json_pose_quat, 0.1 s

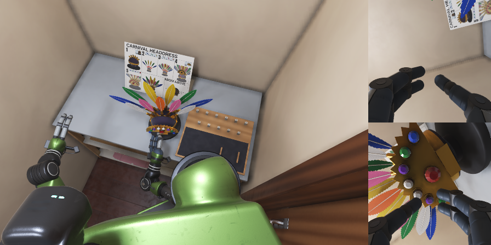R 470 -184 950, 93 -34 -15, 5 52 -85, 22, tips 0 -20 145, 12 19 147, -12 19 147. L 584 138 1201, 84 -53 8, 28 30 -91, 14, tips 0 16 146, 12 -15 147, -12 -15 147. Base. Camera 33 -152 2022, 39 -17 -91, -39 -92 0
{"right": {"position": [0.470, -0.184, 0.950], "rotation": [0.502, -0.256, 0.714, -0.415], "gripper": 0.022, "thumb": [0.000, -0.020, 0.145], "index": [0.012, 0.019, 0.147], "middle": [-0.012, 0.019, 0.147]}, "left": {"position": [0.584, 0.138, 1.201], "rotation": [0.479, -0.197, 0.649, -0.557], "gripper": 0.014, "thumb": [0.000, 0.016, 0.146], "index": [0.012, -0.015, 0.147], "middle": [-0.012, -0.015, 0.147]}, "base": [0.000, 0.000, 0.000]}

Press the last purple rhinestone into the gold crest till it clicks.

{"right": {"position": [0.433, -0.186, 0.956], "rotation": [0.504, -0.253, 0.715, -0.413], "gripper": 0.040, "thumb": [0.000, -0.029, 0.145], "index": [0.012, 0.028, 0.147], "middle": [-0.012, 0.028, 0.147]}, "left": {"position": [0.583, 0.138, 1.202], "gripper": 0.015, "thumb": [0.000, 0.017, 0.146]}}
